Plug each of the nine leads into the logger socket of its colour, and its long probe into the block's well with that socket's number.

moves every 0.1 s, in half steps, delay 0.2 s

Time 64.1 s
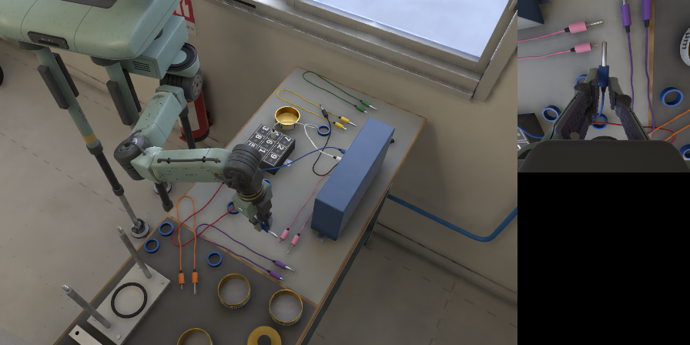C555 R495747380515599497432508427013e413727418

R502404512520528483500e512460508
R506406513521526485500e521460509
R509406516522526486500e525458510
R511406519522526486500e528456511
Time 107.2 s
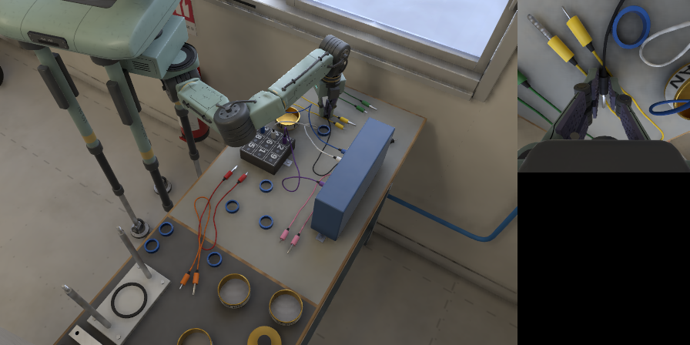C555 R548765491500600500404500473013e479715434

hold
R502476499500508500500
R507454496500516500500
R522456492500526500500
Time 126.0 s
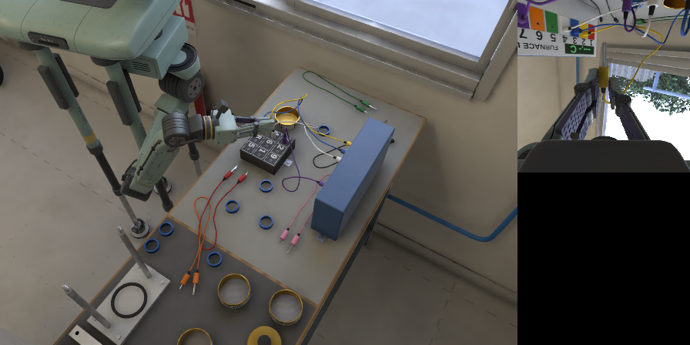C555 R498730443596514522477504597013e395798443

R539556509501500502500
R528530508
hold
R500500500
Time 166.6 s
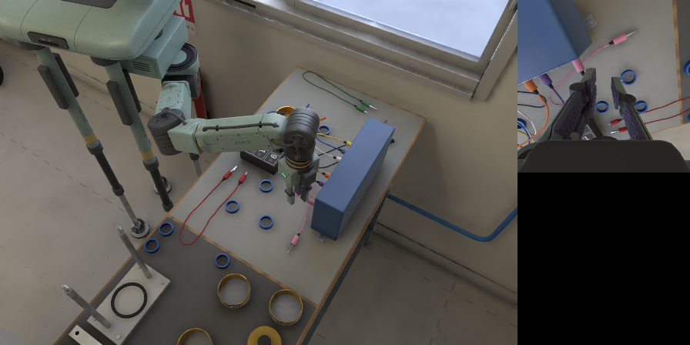C555 R517735391500600496416498446021e439708422

R486502475497538500500
R491504474496536498500
R494506474497536497500
R496510474497536497500
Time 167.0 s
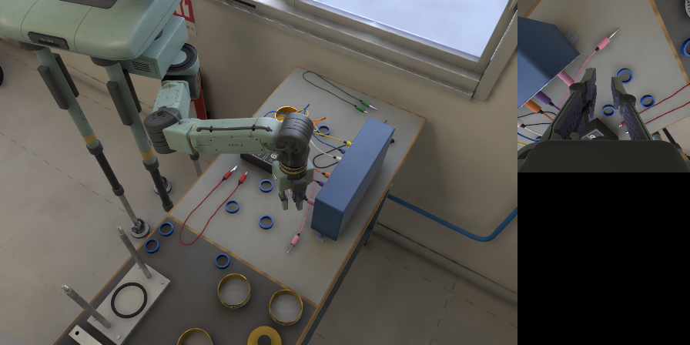C555 R514736385501600494403499475021e436707422

R502514477496536495500e497498500
R507520484496536495500
R509522489496536495500
R512524492497536497500
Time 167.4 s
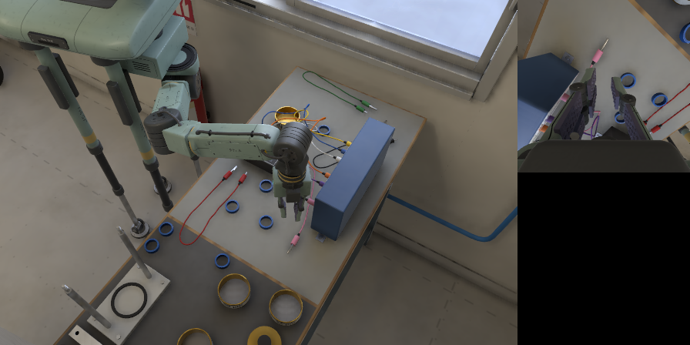C555 R514738380502600491400502502021e436707422

R513524494497536497500
R512526495496536495500
R510526497498536494500e496504498
R509526498498536494500
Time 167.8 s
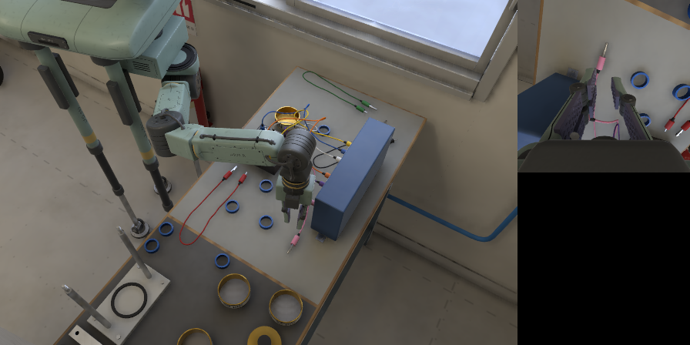C555 R517744379501599489404505529021e437710421

R508530501497530497500
R507544502497520497500
R504540502500510497500
hold
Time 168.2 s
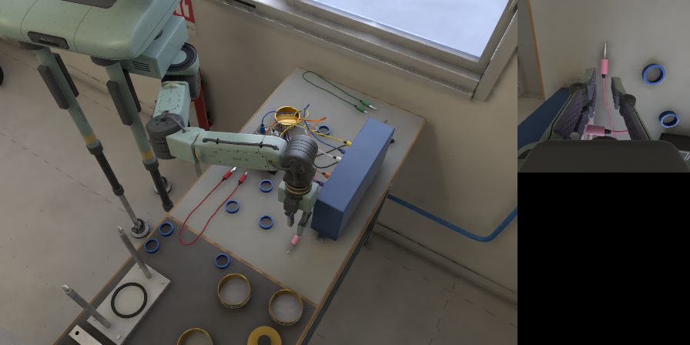C555 R519751379502599487413508549021e436712420

R500502500500500500500
hold
hold
R499524498
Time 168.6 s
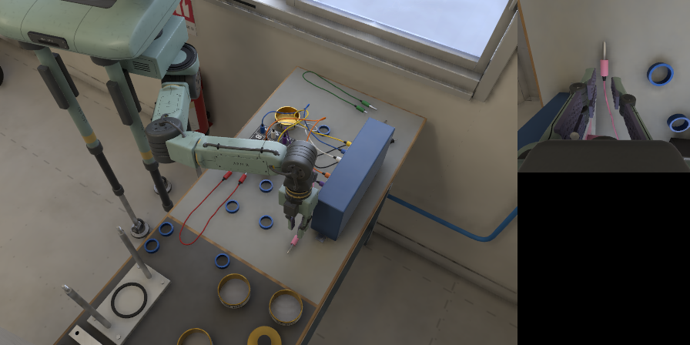C555 R519754379502599487414509550021e436713420

R500548497e492518494
R503554497
R503542497
R502526499
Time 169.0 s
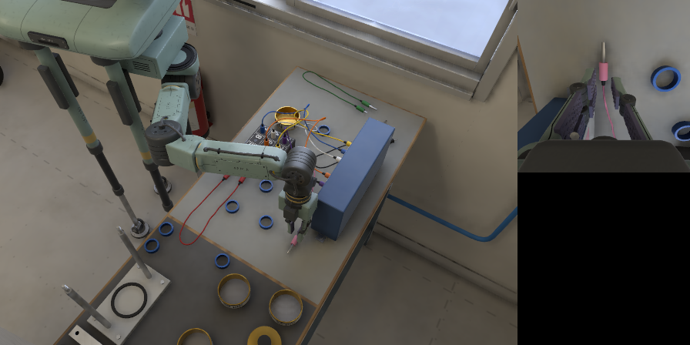C555 R519762378502599487414508550021e435716419

R500512500
R500504500
R500502500500500500479
hold
hold
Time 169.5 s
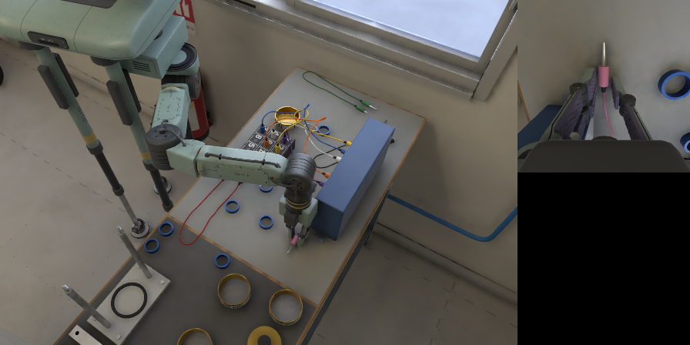C555 R519765378502599487414509550021e434718418

hold
hold
hold
hold
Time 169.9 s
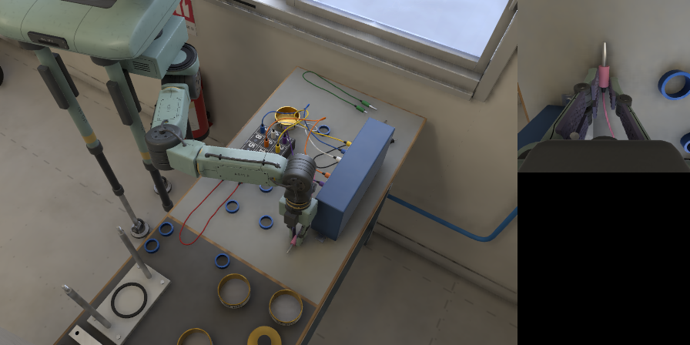C555 R519765378502599487414509550013e434718418

hold
hold
hold
Re500490503
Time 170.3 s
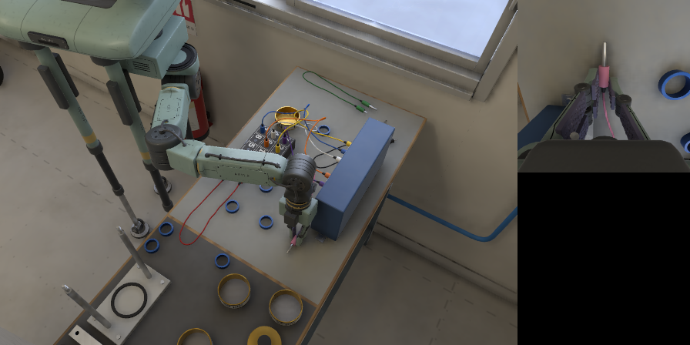C555 R519765378502599487414509550013e434718418

Re498476507
Re496468511
R495490504
R485460507
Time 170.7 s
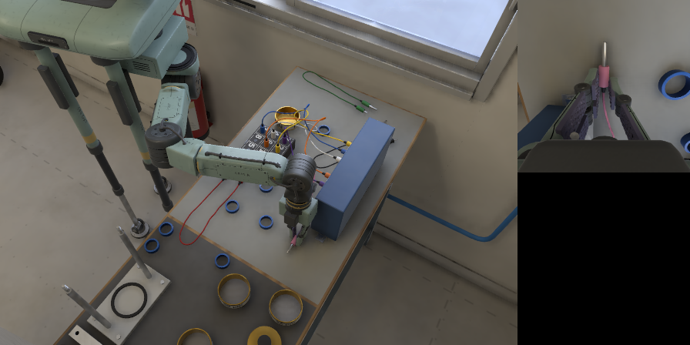C555 R519765378502599487414509550012e434716419

R475438511500502494500
R472436511503508482500
R472442511508514472500e428510501
R469446510511516467500e425524498
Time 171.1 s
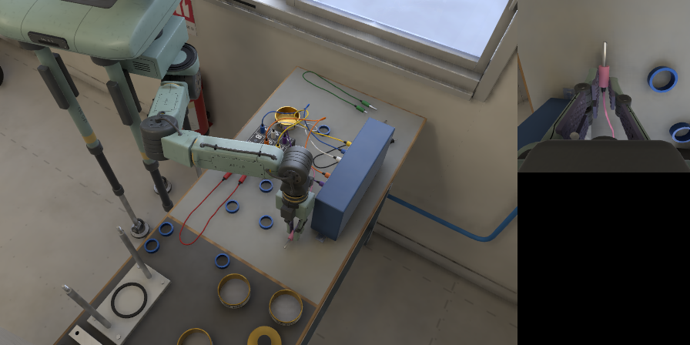C555 R516758380504599487414510551012e431711421

R469448510511516467500
R472448516511516467500
R474450525514516467500
R476454531515514469500
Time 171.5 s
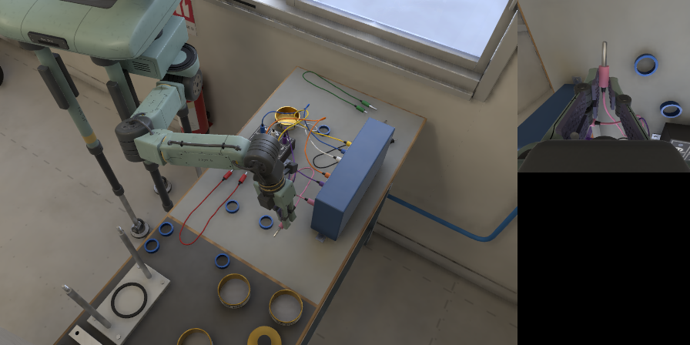C555 R510746382525596491425525561012e415713421

R480456538515514469500
R484460546517514470500e438524516
R487464550518514469500e445526515
R490466553520512468500e443536517
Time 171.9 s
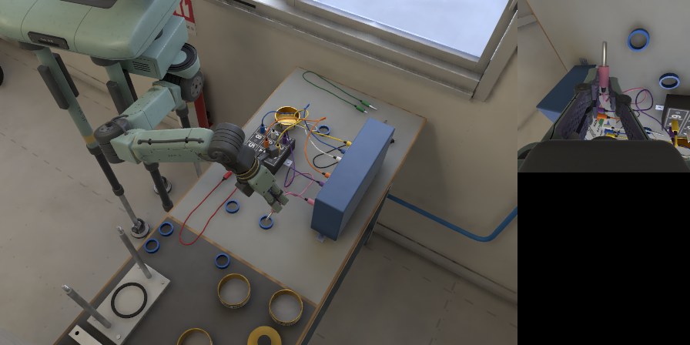C555 R504734390549587496442536573012e397719425

R490470553521510469500
R490472553521510472500
R490474556522510471500
R488476557522508471500
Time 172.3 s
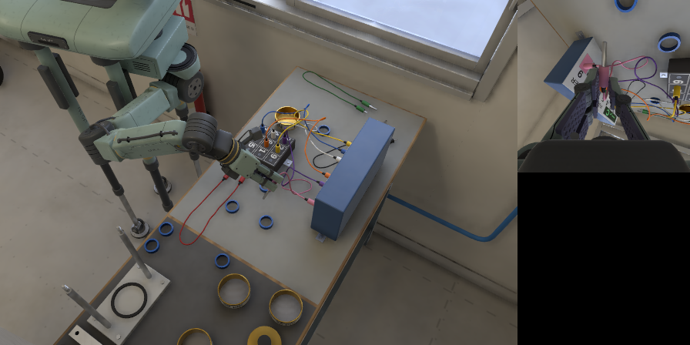C555 R502727400566575502456537582012e388725428

R486478557522508471500e453556525
R486482557524506469500e455558528
R484484558524506469500
R482488560525504471500
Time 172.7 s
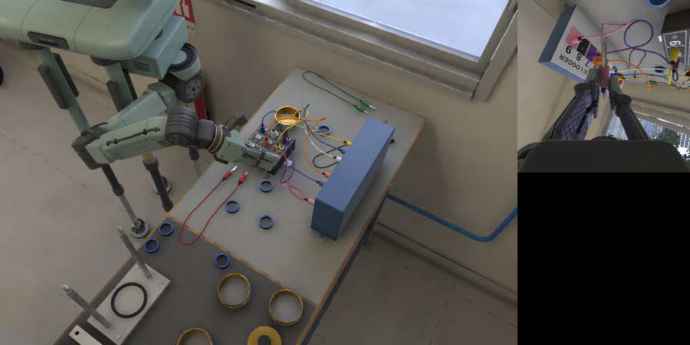C555 R499722412581558507470531590012e378736432

R481494561526502472500e484600521
R481504558526502472500e503626519
R483518551526502472500e522648523
R487536540526500472500e540664534
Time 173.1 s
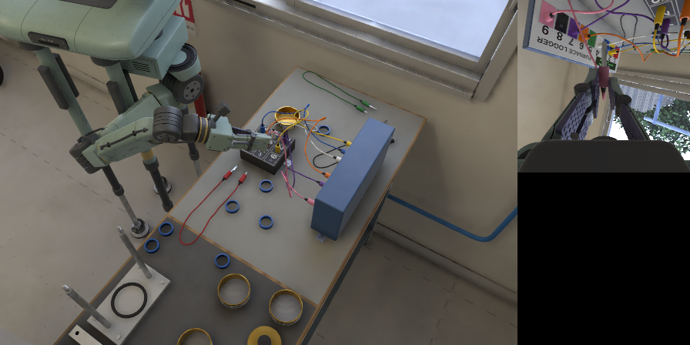C555 R495719425592537512480519596012e371752438

R494554526522498476500e559666544
R500578513515498484500e559650557
R514584507508498494500e555614555
R532574507e548576538
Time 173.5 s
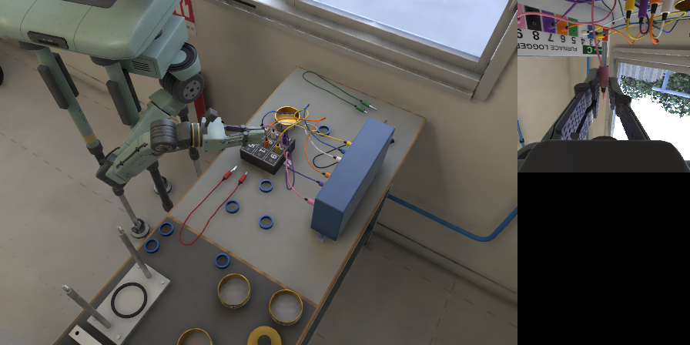C555 R492726434598514516483505598012e378787446

R539550509e530536517
R524524503e511512504
hold
hold
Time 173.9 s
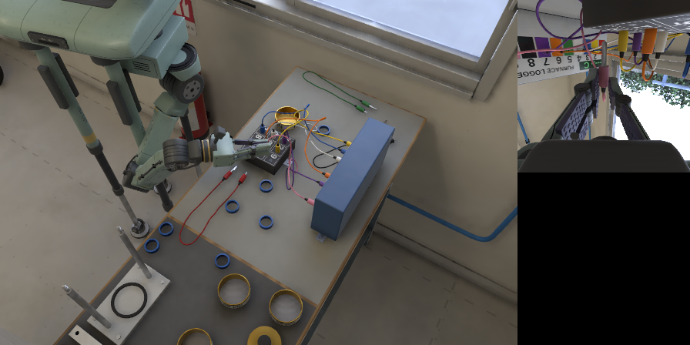C555 R498741436598510517482502598012e389805455

R500500500
hold
Re520516502
Re538526502
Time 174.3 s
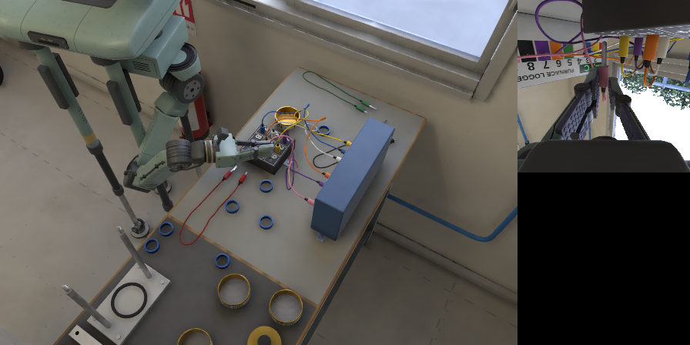C555 R499742436598511517483502598012e389805455

Re537524503
R500506500
R500512500
R502514499
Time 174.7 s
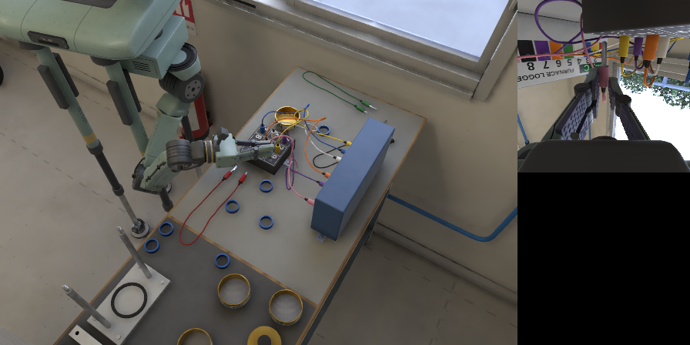C555 R499742436598511517483502598012e395809455

R502516499
R500526500
R500536500500500503500e523530527
R500540500
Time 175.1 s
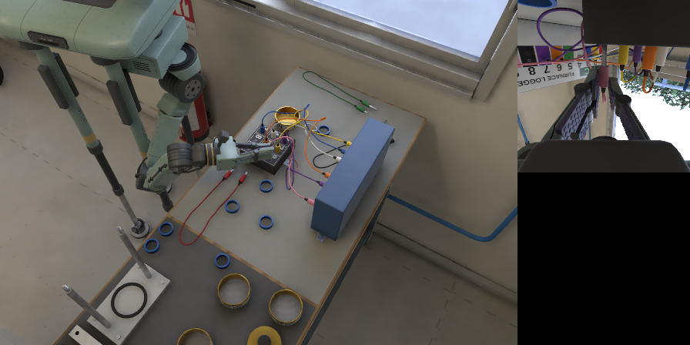C555 R499746436598511517483502598012e397812458

R500536500500500506500
R500524500
hold
R500506500501498504500
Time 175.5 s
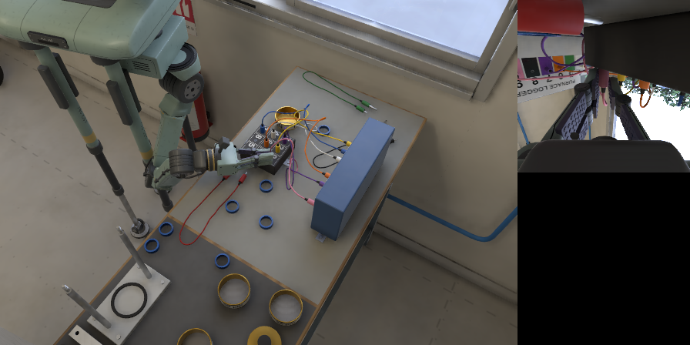C555 R499752436598510517483502599012e401818464

R500500500501498502500
R500498500
hold
hold
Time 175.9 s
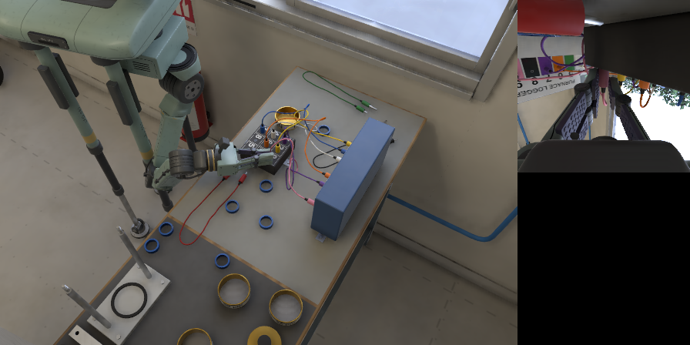C555 R499752436598510517483502598012e402818464

R498498501500500500510
R498498501500500500508
hold
hold
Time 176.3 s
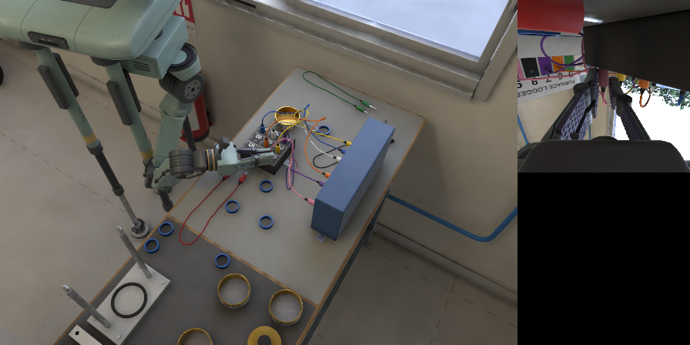C555 R499751436598511517482502598017e401818464

R496496498
R483482496
R472466495496500501500e484478475
R482444497478498505500
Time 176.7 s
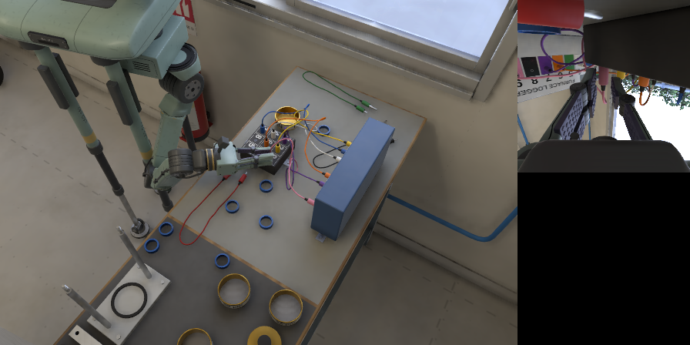C555 R498751436598511517482502598021e401817463

R498430501461496510500
R507426502449494512500
R510428505448490513500
R516430510448488513500
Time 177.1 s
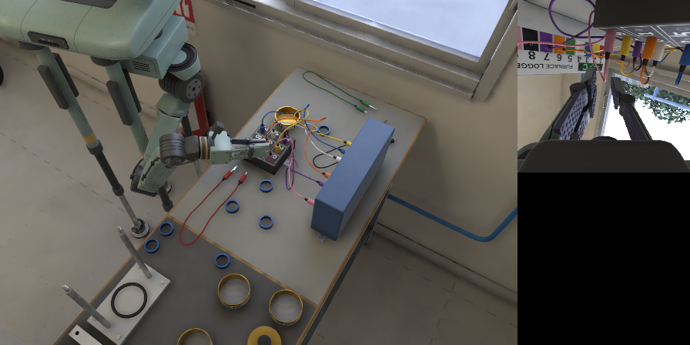C555 R495736435596522516479525595021e393800446

R526436512448486513500e502382425
R541452520449484512500e515390437
R555470527449482514500
R563488531451482513500
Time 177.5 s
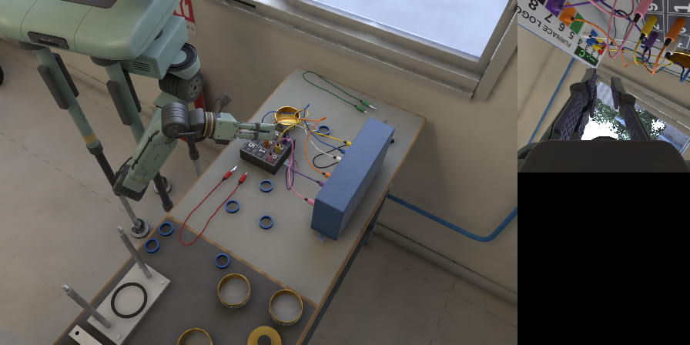C555 R500723437592536514467553578021e393780432

R567498532451480513500
R567504532452476515500
R567504532453474516500
R567504532455474515500e566416478
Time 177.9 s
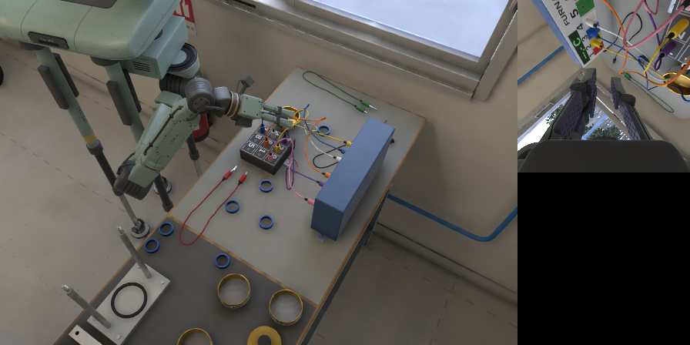C555 R513721444585551512451572548021e402760421

R567502532456472516500
R564502532459470517500
R567504532459468517500
R566504531459468517500
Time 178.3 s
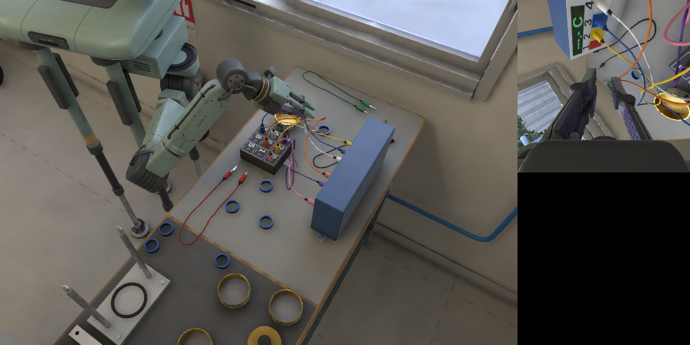C555 R528722451576565509435575511021e417742416

R567502532460466518500
R564502532463466518500
R564502532465464517500e583440524
R563502531467462517500e583446529
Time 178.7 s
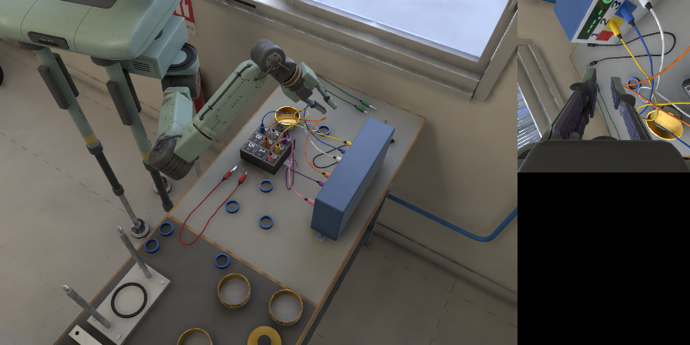C555 R543722458564577506427562471021e436728416

R564504529469460519500e584454534
R568508524470460520500
R570512517472458519500
R570518508473456521500
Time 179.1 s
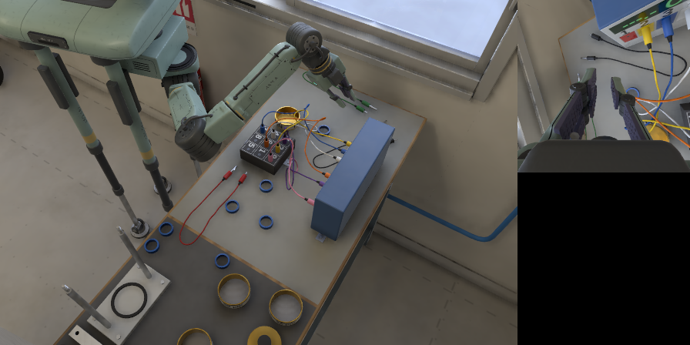C555 R559724466549587502435538434021e460714425

R568522500476456521500
R567526493477456519500
R568530487478454521500e572492554
R565532484480454522500e574492563
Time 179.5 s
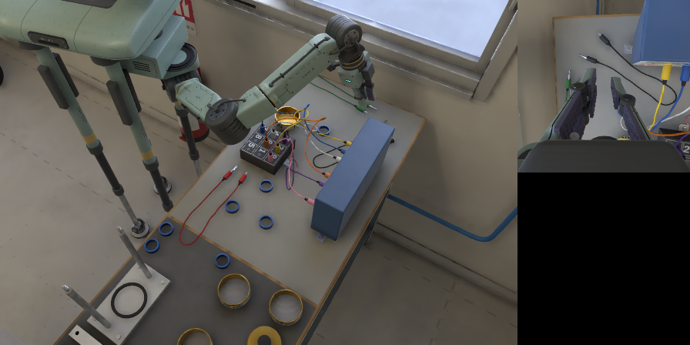C555 R574728466534594499457514411021e479711435

R564532485483454523500e575502570
R561540485484452521500e572508572
R552550484487452522500e567512572
R535560486488452523500
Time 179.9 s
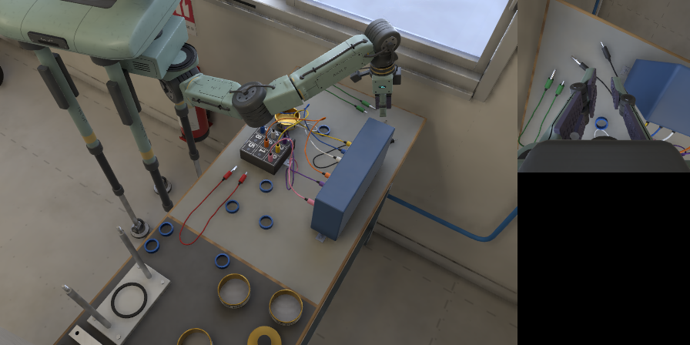C555 R588736463517598495491497400021e495711451

R519568489491454523500
R509572492493468516500
R505562493497484508500
R502536496498492501500
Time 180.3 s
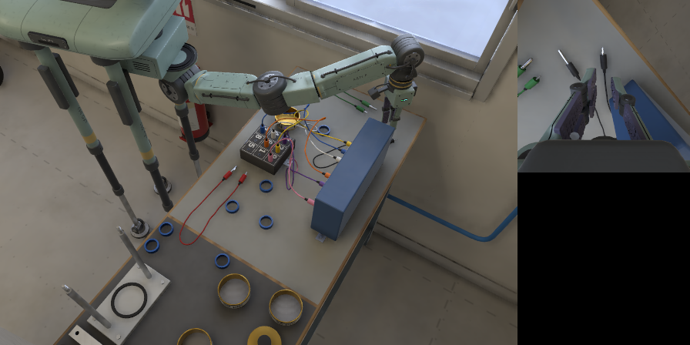C555 R593747461504600493521492403021e504714461

R500512500500498500500
hold
R500500500
R502506499
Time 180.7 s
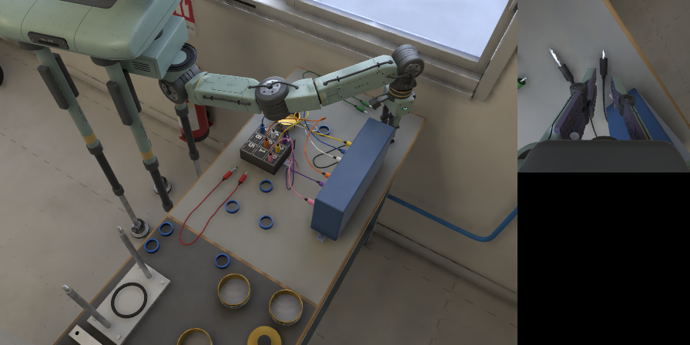C555 R593754461502600492526492404021e505719460

R502526499
R503544497499500498500
R502548496e493518480
R500540497
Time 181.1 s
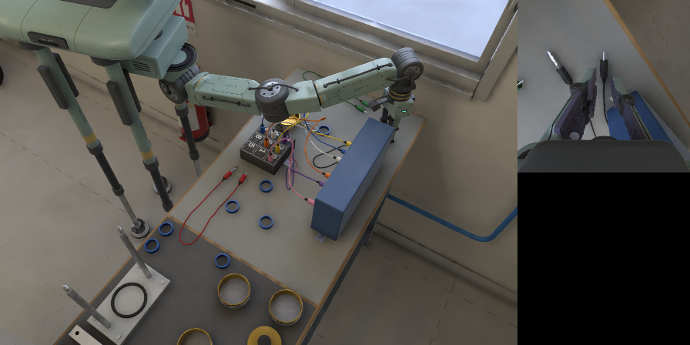C555 R593759460502600491526491404021e505722458

R500526497
R502512499
hold
R500502500500500500479
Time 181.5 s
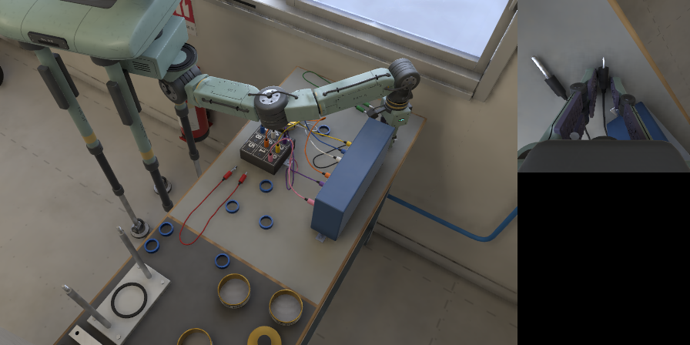C555 R594765460503600491526491404021e504724456

hold
hold
hold
hold
hold
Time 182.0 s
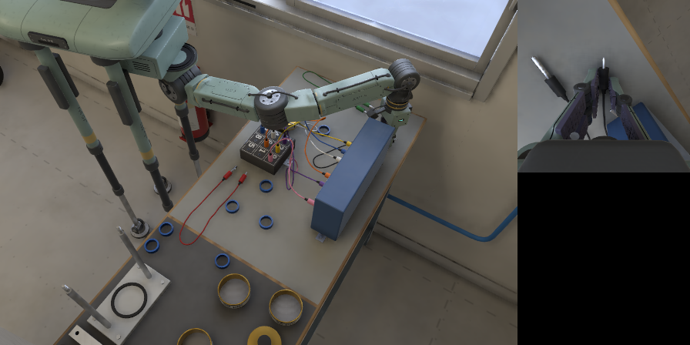C555 R594765460503600491526491404013e504724456

hold
hold
hold
hold
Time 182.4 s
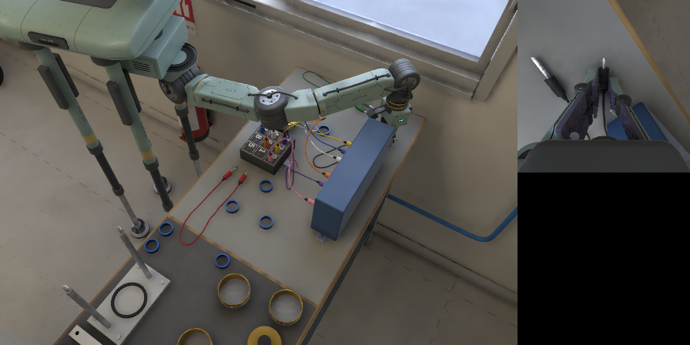C555 R594765460503600491526491404012e504724456

R497468505
R491432511500504500500
R488406513502508499500
R488400513502512499500
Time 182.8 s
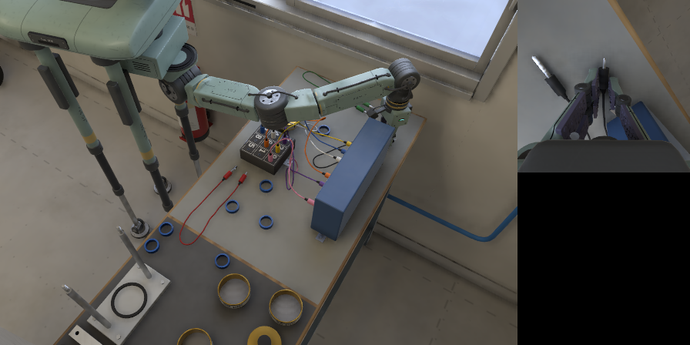C555 R593761460503600491526491404012e504721457

R488396513502514496500e492442528
R488392513499514490500
R488392510497514479500
R488394510497514469500
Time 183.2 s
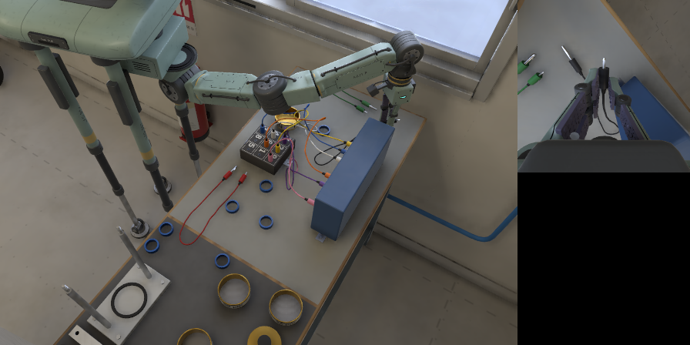C555 R591741463504600492518492402012e504712462

R488394508496516464500e445452463
R488396508497514463500e448452470
R482394507499514464500e445456473
R470402499500512466500e450474466
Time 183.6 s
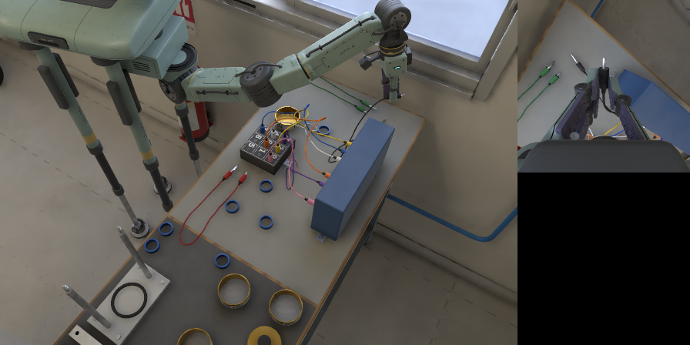C555 R588718465523597488505487401012e495701457

R449418483502512472500e444492450
R429436469505512478500
R417450458504512483500
R410460456505512488500
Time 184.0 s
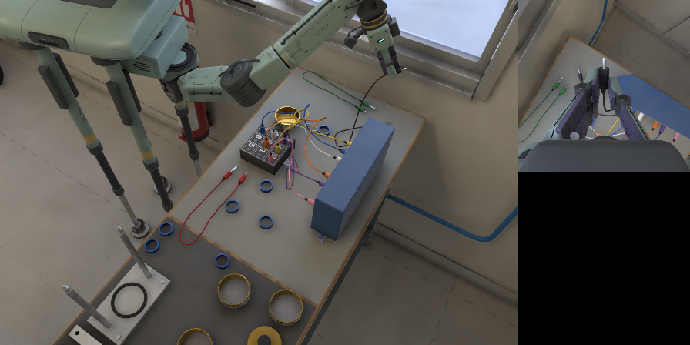C555 R579695464547587484490488401012e479695446

R411470455507510489500
R413482448509510492500e426512453
R419504435511512501500e430518457
R428528430511512509500e436518465
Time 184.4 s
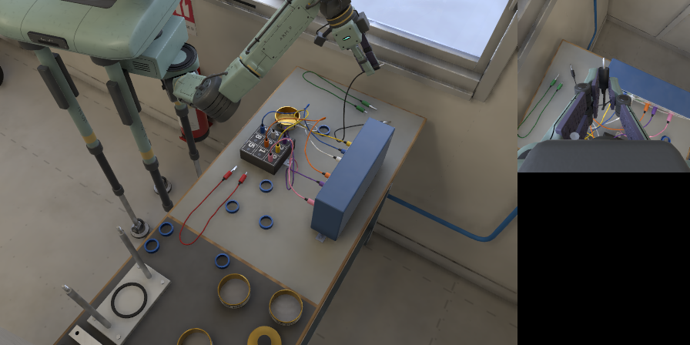C555 R562687456555582483482492402012e466696437

R436550425513512515500e443524467
R444558425513512518500e455528472
R445560423514512520500e462532474
R445558426513512518500e465532477
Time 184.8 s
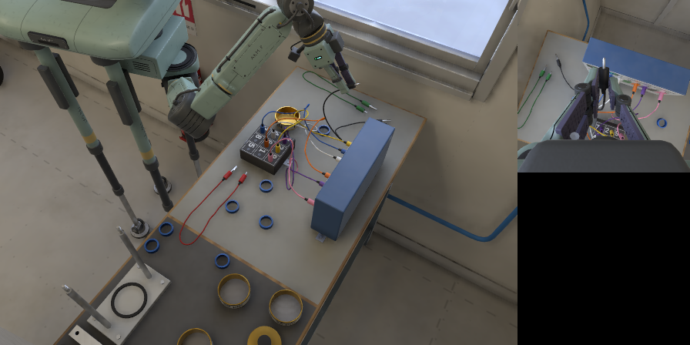C555 R546691441551585485473499404012e452700428

R444558425511512519500e456522482
R446558428511512519500e456512488
R452564431510514521500e456500495
R458572436509514523500e471504496
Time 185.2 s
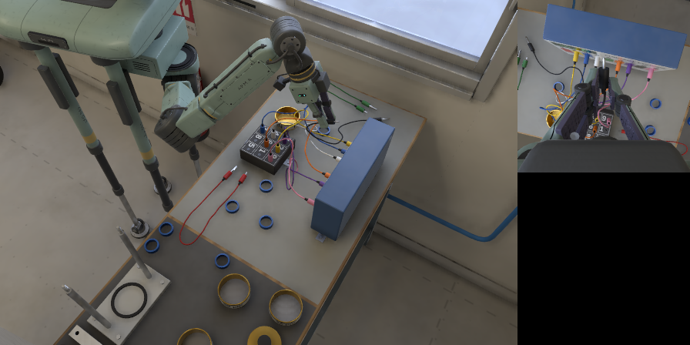C555 R532706423536593490463505407012e440707422

R472586448511514528500e498512494
R486596462512514532500e510504499
R495604473509512532500e520508499
R500598479508510528500e527522495
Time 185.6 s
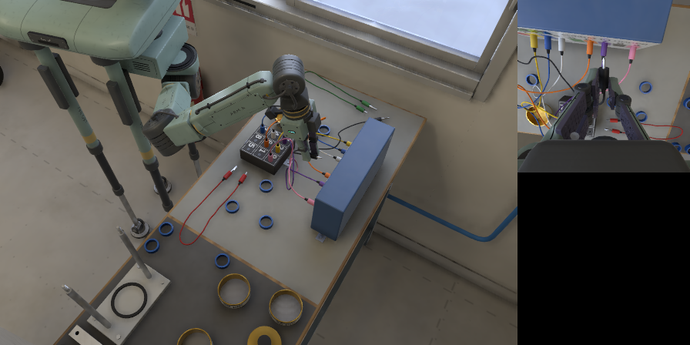C555 R525720411520598495454505411012e437709422

R513582481504506517500e526530494
R521562482e523526493
R516530491
R506510498
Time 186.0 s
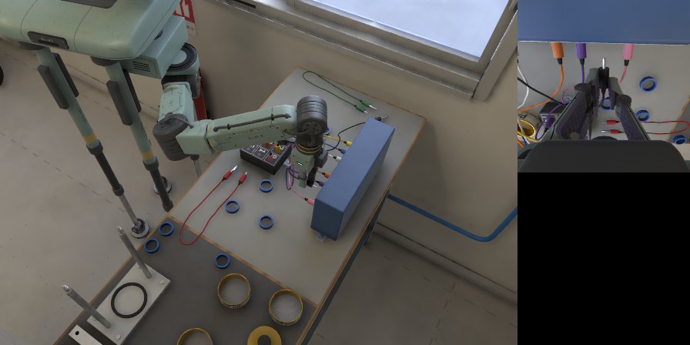C555 R525742406500600500447500415012e442713421

hold
hold
R505498496
R508498494
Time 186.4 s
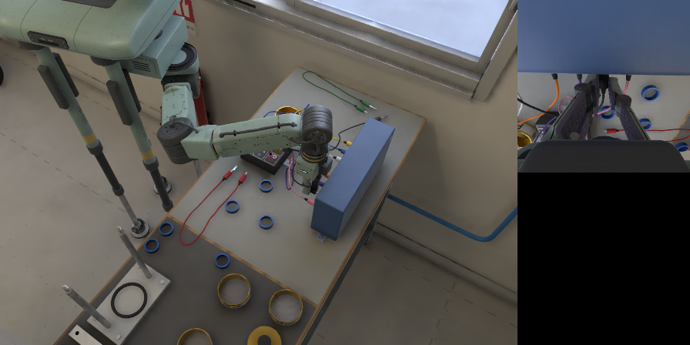C555 R527746404500600500447500415012e444715420

R512500492
R513500491
R515500490499500498500
R518498487499500496500
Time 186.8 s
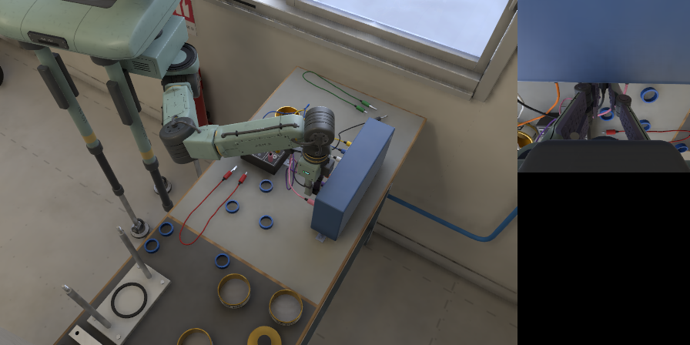C555 R529746403500600500447500415012e446715421

R521498485498500494500
R522498486495500494500
R518498487
hold
